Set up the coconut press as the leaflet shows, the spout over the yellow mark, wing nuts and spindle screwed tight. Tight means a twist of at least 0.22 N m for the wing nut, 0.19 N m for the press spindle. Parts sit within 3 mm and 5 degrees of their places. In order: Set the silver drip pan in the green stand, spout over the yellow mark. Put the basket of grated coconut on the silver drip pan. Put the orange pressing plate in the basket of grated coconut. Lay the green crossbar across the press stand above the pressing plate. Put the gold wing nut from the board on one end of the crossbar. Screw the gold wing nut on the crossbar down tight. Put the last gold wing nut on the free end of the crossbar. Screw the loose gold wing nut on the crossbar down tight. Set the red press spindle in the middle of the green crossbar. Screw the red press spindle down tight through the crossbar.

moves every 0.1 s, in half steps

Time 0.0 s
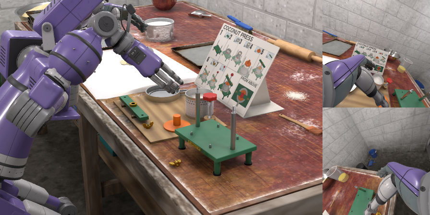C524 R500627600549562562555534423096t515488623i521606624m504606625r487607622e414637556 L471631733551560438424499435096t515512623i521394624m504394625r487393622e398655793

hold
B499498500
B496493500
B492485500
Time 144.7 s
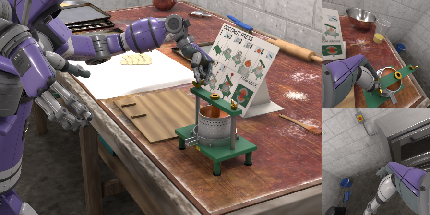C524 R463590470573561529509534406096t515488623i521606624m504606625r487607622e359589478 L531662672492567426411462475001t515464624i516442626m507455562r490456556e440641700

L499504503t500486495i502514495
Lt500484494i503516494
L501504502t500482493i503518492
L503504501t501479492i504520491
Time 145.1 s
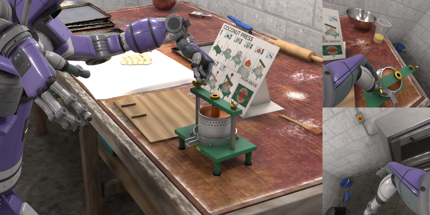C524 R463590470573561529509534406096t515488623i521606624m504606625r487607622e359589478 L531662672492567426411462475000t515464624i516443625m507455562r490456556e440641700

L502508499t501477490i504522490
L500510500t501477491
L499510498
L500510500500504500500
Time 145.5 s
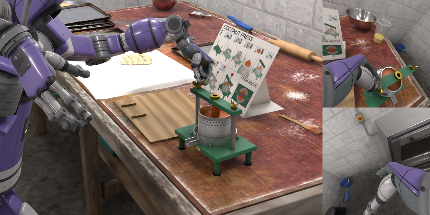C524 R463590470573561529509534406096t515488623i521606624m504606625r487607622e359589478 L531662672492567426411462476000t517464624i518443625m507455562r490456556e440641700

L501510497500516500500
L505510496500530500500
L506510493501538502500
L504508492503538501500
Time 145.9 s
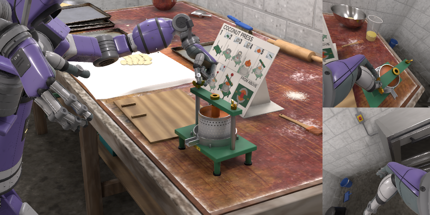C524 R463590470573561529509534406096t515488623i521606624m504606625r487607622e359589478 L531663672477566429408461494000t518464624i518443625m507455562r490456556e447641696

L502502493502524499500t497477490
L499500496500512500500
L497498499
L500498500
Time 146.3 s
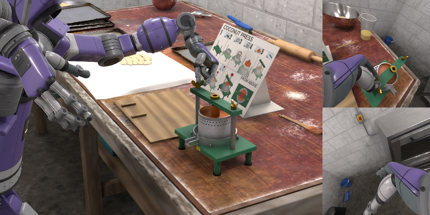C524 R463590470573561529509534406096t515488623i521606624m504606625r487607622e359589478 L531662671471566431408461502000t515464624i518443625m507455562r490456556e451639694

hold
L500502500
hold
hold
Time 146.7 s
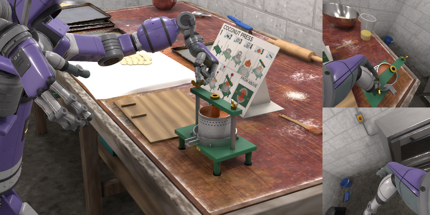C524 R463590470573561529509534406096t515488623i521606624m504606625r487607622e359589478 L531662671471566431408461502000t514464623i518443625m507455562r490456556e451639694

L500498500
L501492502500498500500t503478491
L501488502500492500500
L499486503500484500500t506481493i501518493
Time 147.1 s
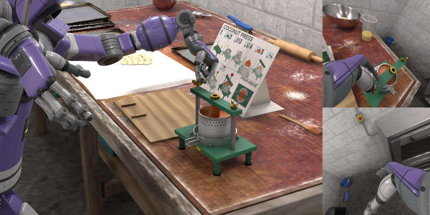C524 R463590470573561529509534406096t515488623i521606624m504606625r487607622e359589478 L531660671474566430408461498000t509462623i519444625m507455562r490456556e450639694

L496488506500474500500t507489497i499511496
L496490506499468498500t508491498i499508497e455498529
L496494506497470499500
L497496503498478501500
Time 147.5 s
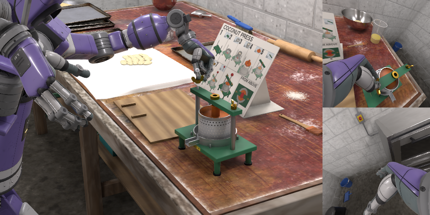C524 R462590470573561529509534406096t515488623i521606624m504606625r487607622e359589478 L531658672489566426410462480001t514464624i516442626m507455562r490456556e443639699

L498500501498488501500
hold
L500500500
L500498500500500500500
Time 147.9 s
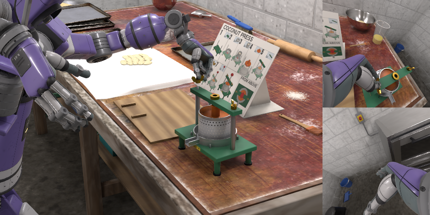C524 R463590470573561529509534406096t515488623i521606624m504606625r487607622e359589478 L531658672491566425411461477001t514464624i516442626m507455562r490456556e441639700

L500500500
hold
L500504500
L500508500t502489496
L501512502498500501500
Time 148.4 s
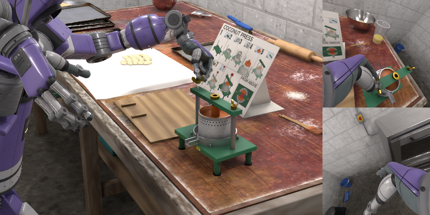C524 R463590470573561529509534406096t515488623i521606624m504606625r487607622e359589478 L531659672491566425411461477001t514464624i516442626m507455562r490456556e441639700

L501514502
L501512502497500499500
L500510500497500499500
L501508502
